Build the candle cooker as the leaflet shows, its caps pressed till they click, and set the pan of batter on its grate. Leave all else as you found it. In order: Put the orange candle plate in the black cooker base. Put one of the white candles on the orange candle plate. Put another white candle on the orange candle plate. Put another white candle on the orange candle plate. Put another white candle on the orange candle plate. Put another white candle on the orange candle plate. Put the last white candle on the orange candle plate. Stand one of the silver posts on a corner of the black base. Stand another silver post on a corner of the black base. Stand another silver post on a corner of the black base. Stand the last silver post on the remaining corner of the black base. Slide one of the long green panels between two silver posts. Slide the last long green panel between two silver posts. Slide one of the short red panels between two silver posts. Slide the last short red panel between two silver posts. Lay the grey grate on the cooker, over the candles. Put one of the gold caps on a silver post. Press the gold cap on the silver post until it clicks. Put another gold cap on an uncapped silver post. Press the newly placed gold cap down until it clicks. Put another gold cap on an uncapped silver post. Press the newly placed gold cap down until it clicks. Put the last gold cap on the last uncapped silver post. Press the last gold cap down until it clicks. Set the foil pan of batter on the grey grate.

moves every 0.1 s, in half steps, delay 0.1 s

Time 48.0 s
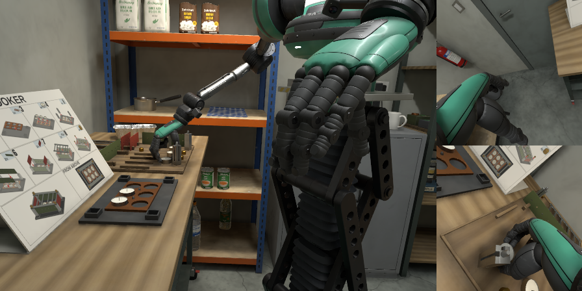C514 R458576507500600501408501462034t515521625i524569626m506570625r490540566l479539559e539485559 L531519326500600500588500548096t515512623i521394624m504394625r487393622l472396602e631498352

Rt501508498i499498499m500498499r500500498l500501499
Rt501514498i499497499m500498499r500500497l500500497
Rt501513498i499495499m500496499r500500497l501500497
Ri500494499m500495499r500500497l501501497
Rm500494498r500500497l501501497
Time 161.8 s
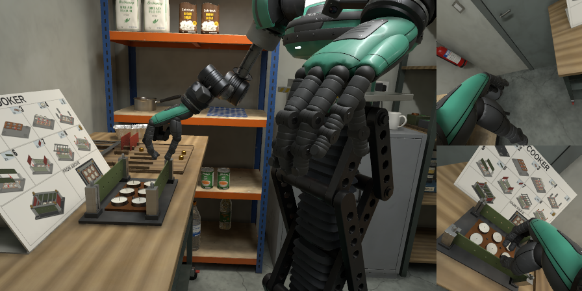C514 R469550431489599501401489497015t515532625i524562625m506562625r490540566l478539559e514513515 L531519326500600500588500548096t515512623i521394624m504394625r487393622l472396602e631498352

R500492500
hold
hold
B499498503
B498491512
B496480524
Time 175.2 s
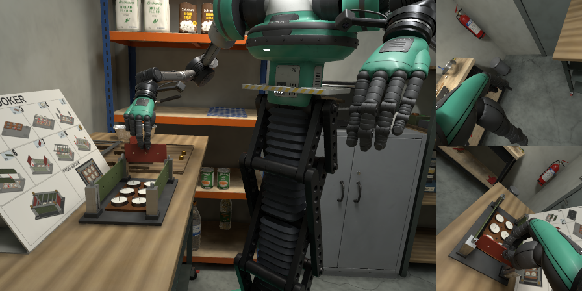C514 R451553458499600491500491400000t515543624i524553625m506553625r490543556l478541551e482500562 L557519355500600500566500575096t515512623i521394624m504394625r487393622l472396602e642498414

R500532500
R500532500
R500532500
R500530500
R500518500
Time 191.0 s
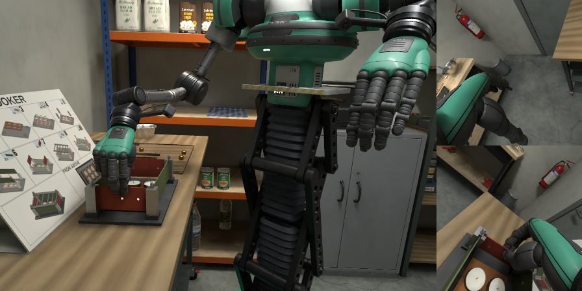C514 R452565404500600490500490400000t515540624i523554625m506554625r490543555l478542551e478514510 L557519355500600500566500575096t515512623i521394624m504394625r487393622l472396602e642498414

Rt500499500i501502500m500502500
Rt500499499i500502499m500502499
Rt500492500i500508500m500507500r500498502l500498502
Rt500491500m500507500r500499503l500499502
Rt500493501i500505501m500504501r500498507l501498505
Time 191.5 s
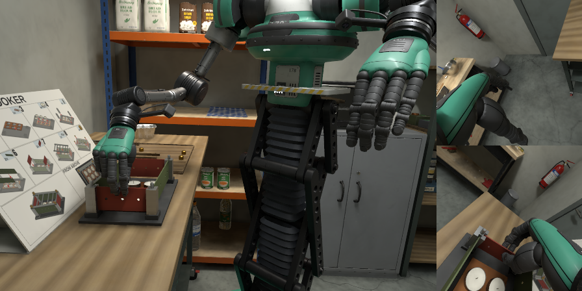C514 R452564404500600490500490400013t515534624i523561625m506561625r490541557l478541552e478514510 L557519355500600500566500575096t515512623i521394624m504394625r487393622l472396602e642498414

Rm500501500l501499503
Rl501498504
Rr500500502l501498503
Rr500500502
Rr500500502l500500502
Rr500500502
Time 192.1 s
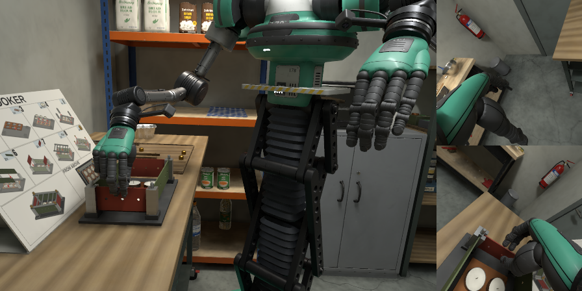C514 R452564404500600490500490400017t515531625i523563626m506562625r490540564l479538558e478514510 L557519355500600500566500575096t515512623i521394624m504394625r487393622l472396602e642498414

R500490502t500496500i500504500m500505501
R500468502t500491500i500509500m500510501
R497444506500502500500t501486500i500514500m500515500
R496420516500510500500t501483500i500517500m500517500
R492414533502518500500t500482500i500517500m500517500
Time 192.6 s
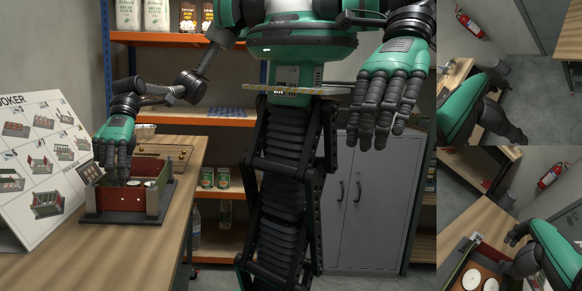C514 R452553405499600490497490401045t515517625i523577626m506577626r490540566l479539559e477513513 L557519355500600500566500575096t515512623i521394624m504394625r487393622l472396602e642498414

R485424551502528500500t500483500i500516500m500516500
R480442562502536498500i500510499e512508544
R479460566500540498500
R479474566502540498500
R479482566502538498500
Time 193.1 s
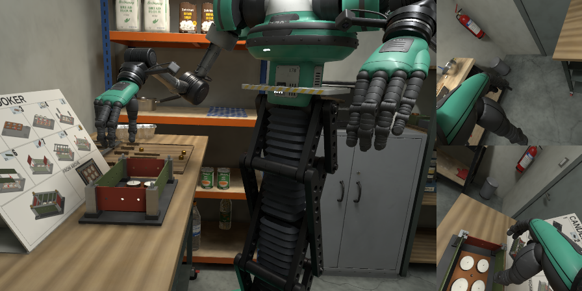C514 R447539420497600491466491406078t515500625i523593625m506593626r490540566l479539559e480515524 L557519355500600500566500575096t515512623i521394624m504394625r487393622l472396602e642498414

R479488566502538498500
R479494566502540500500
R479496566502540500500
R481498564502540498500
R481500564502540498500
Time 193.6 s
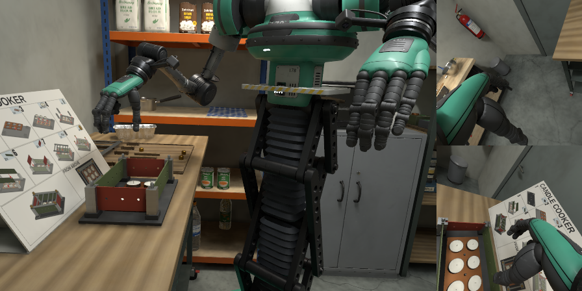C514 R441536438495600493435492424078t515500625i523593625m506593626r490540566l479539559e487517535 L557519355500600500566500575096t515512623i521394624m504394625r487393622l472396602e642498414

R479502564502538500500
R479502564502538500500
R479502564502540498500
R478502562502540498500
R476502561502538498500
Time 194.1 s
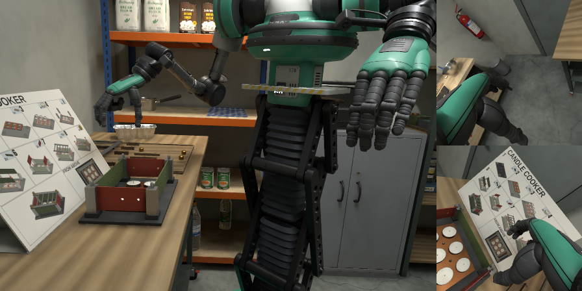C514 R435536455494600496413493452078t515500625i523593625m506593626r490540566l479539559e495518540 L557519355500600500566500575096t515512623i521394624m504394625r487393622l472396602e642498414

R476500561502538498500
R476500559502540500500
R474500559502540500500
R472500559500538498500
R472500559500538498500
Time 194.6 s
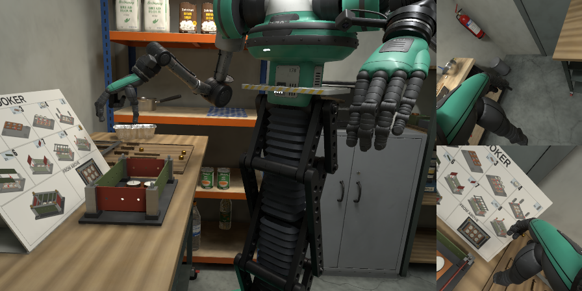C514 R428536471494600499401494486078t515500625i523593625m506593626r490540566l479539559e501519541 L557519355500600500566500575096t515512623i521394624m504394625r487393622l472396602e642498414

R472500557502538500500
R476500547502532500500
R486500526500518500500
hold
hold
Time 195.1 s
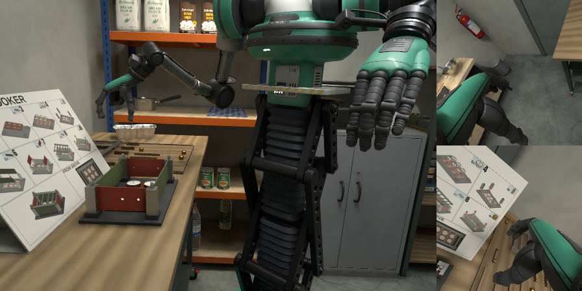C514 R423536481494600500401494508078t515500625i523593625m506593626r490540566l479539559e502520539 L557519355500600500566500575096t515512623i521394624m504394625r487393622l472396602e642498414

hold
R487500522500516500500
R474500547500532498500
R468500556500538498500
R466498556500540498500
R465498554500540500500e480500485
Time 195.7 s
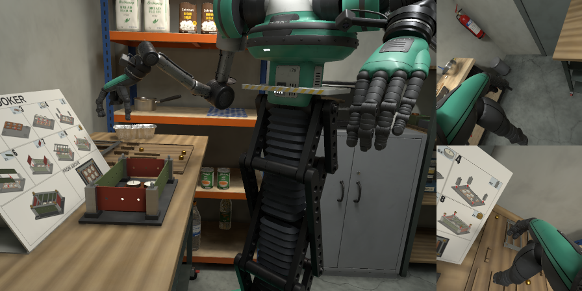C514 R418536490495600502405495530078t515500625i523593625m506593626r490540566l479539559e501520536 L557519355500600500566500575096t515512623i521394624m504394625r487393622l472396602e642498414

R465500554500538500500
R465498554500538500500
R463498554500538498500
R463500552500538498500
R461500551500538500500
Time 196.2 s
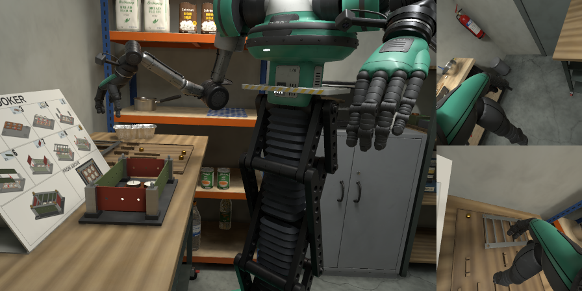C514 R408536505497600503422496562078t515500625i523593625m506593626r490540566l479539559e495520531 L557519355500600500566500575096t515512623i521394624m504394625r487393622l472396602e642498414

R461500553500540500500
R461500553500540498500
R459502551500538498500
R459506551500538500500e457484490
R459512551502538500500
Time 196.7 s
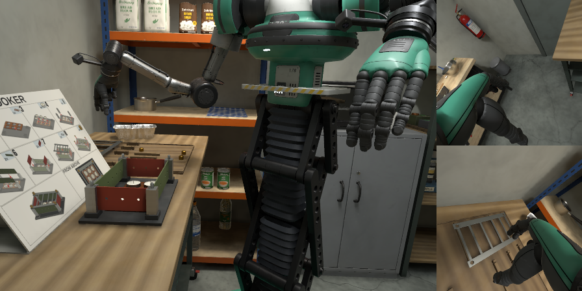C514 R397536519499600503449497586078t515500625i523593625m506593626r490540566l479539559e484517526 L557519355500600500566500575096t515512623i521394624m504394625r487393622l472396602e642498414

R461518553502538500500
R461528553500538498500
R459540551500538498500
R459558549500538500500
R462574545500534500500
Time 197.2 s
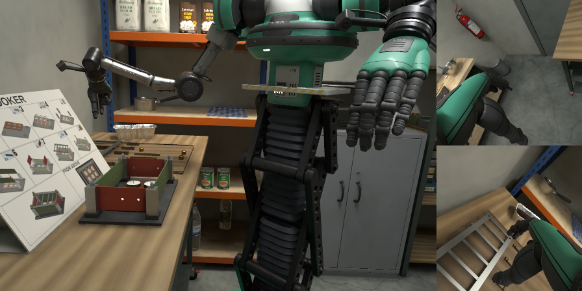C514 R386544533501600503482497598078t515500625i523593625m506593626r490540566l479539559e472510521 L557519355500600500566500575096t515512623i521394624m504394625r487393622l472396602e642498414

R471586535500526500500
R481588522502516500500
R490574511502508502500
R497554504
R500530500
